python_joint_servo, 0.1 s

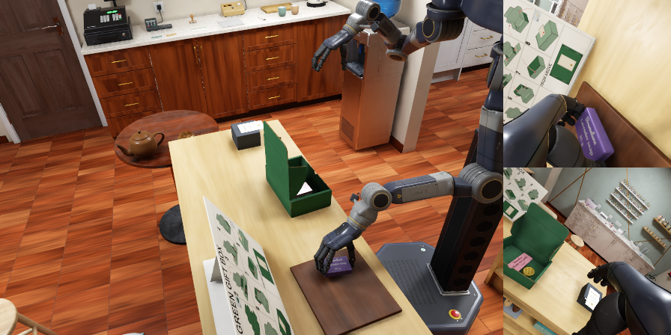R joints 78 60 -59 121 68 -83 7, 440 -271 372, 16 6 -98, 93 34 18, 96, tips 15 -12 123, 21 106 124, 4 106 125, -12 107 122, -28 104 102. L joints 55 17 -51 75 -9 -48 0, 518 381 29, -3 37 -93, -100 -8 0, 75, tips 16 -4 125, 21 -94 125, 4 -94 126, -13 -91 121, -28 -91 109. Torso joints 760. Base. Camera 709 1067 914, 4 -80 -60, -100 0 -7
right.servo_j([1.368, 1.049, -1.037, 2.118, 1.192, -1.445, 0.126])
right.gripper.move(0.096)
right.move_thumb(0.015, -0.012, 0.123)
right.move_index(0.021, 0.106, 0.124)
right.move_middle(0.004, 0.106, 0.125)
right.move_ring(-0.012, 0.107, 0.122)
right.move_little(-0.028, 0.104, 0.102)
left.servo_j([0.965, 0.289, -0.887, 1.310, -0.155, -0.841, 0.000])
left.gripper.move(0.075)
left.move_thumb(0.016, -0.004, 0.125)
left.move_index(0.021, -0.094, 0.125)
left.move_middle(0.004, -0.094, 0.126)
left.move_ring(-0.013, -0.091, 0.121)
left.move_little(-0.028, -0.091, 0.109)
torso.move(0.760)
base.move(0.000, 0.000, 0.000)

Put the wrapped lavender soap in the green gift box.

right.servo_j([1.370, 1.049, -1.035, 2.120, 1.195, -1.447, 0.126])
right.move_middle(0.004, 0.107, 0.125)
right.move_ring(-0.012, 0.107, 0.121)
right.move_little(-0.028, 0.104, 0.103)
left.servo_j([0.995, 0.307, -0.918, 1.391, -0.124, -0.926, -0.021])
left.gripper.move(0.060)
left.move_thumb(0.015, -0.026, 0.123)
left.move_index(0.021, -0.082, 0.126)
left.move_middle(0.004, -0.087, 0.125)
left.move_ring(-0.013, -0.088, 0.121)
left.move_little(-0.028, -0.090, 0.109)
